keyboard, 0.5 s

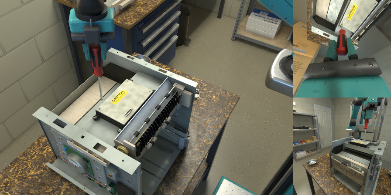R -124 415 537, -4 100 -1, 99 4 10, 27. Camera 941, 0 73 68, 100 0 0

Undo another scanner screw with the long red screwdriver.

> a11 f2 s31 k4 e56 j1 x10
